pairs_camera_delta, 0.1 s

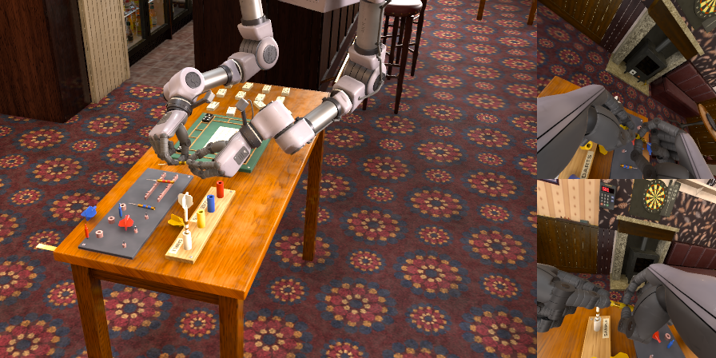R -223 -32 1477, 21 97 10, -64 21 -74, 0, tips 16 36 108, 21 54 110, 5 45 63, -12 43 56, -28 40 51. L -182 -43 1456, -92 11 38, 11 -85 52, 0, tips 15 -39 124, 21 -52 125, 5 -55 126, -12 -43 56, -28 -40 51. Base. Camera 940, 2 -85 -52

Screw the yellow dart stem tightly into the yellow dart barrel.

R: position x=+0 y=+0 z=+0 thumb thumb_x=+2 thumb_y=+6 thumb_z=-3 index index_x=+0 index_y=-6 index_z=-4 middle middle_x=+0 middle_y=+0 middle_z=+1 ring ring_x=+0 ring_y=+0 ring_z=+0 little little_x=+0 little_y=+0 little_z=+0 | L: position x=+3 y=-1 z=-1 rotation rx=+0.1 ry=+0.0 rz=-0.1 grip=+1 thumb thumb_x=+0 thumb_y=+0 thumb_z=+0 index index_x=+0 index_y=-1 index_z=+0 middle middle_x=+0 middle_y=-1 middle_z=-1 ring ring_x=+0 ring_y=+0 ring_z=+0 little little_x=+0 little_y=+1 little_z=+1 | base forward=+0 left=+0 turn_left=+0.0
